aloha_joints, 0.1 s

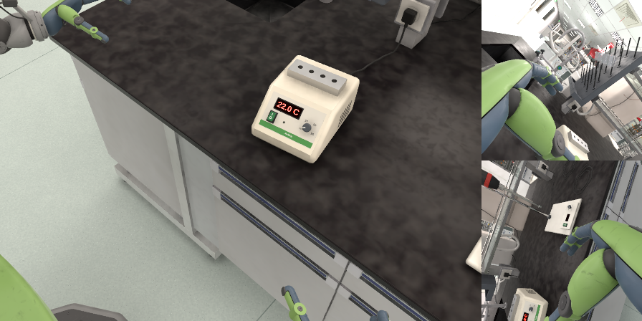R joints 49 -12 -9 134 87 46 -32, 444 -500 314, 77 61 -18, 51 -76 -40, 118, tips 15 -28 141, 23 110 144, 6 110 144. L joints 9 13 -6 129 -45 -52 91, 647 225 323, 52 -85 -10, -85 -52 -9, 118, tips 15 27 141, 23 -110 144, 6 -110 144. Torso joints 429. Camera 214 -543 885, 45 41 -79, 67 -74 0
[0.152, 0.231, -0.104, 2.247, -0.787, -0.913, 1.584, 1.00, 0.015, 0.027, 0.141, 0.023, -0.110, 0.144, 0.006, -0.110, 0.144, 0.856, -0.211, -0.159, 2.334, 1.527, 0.798, -0.566, 1.00, 0.015, -0.028, 0.141, 0.023, 0.110, 0.144, 0.006, 0.110, 0.144, 0.429]

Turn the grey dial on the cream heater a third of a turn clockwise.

[0.151, 0.230, -0.104, 2.248, -0.787, -0.912, 1.584, 0.90, 0.069, -0.021, 0.138, 0.025, -0.135, 0.134, 0.006, -0.133, 0.141, 0.856, -0.211, -0.159, 2.334, 1.525, 0.798, -0.565, 1.00, 0.015, -0.028, 0.141, 0.023, 0.110, 0.144, 0.006, 0.110, 0.144, 0.429]
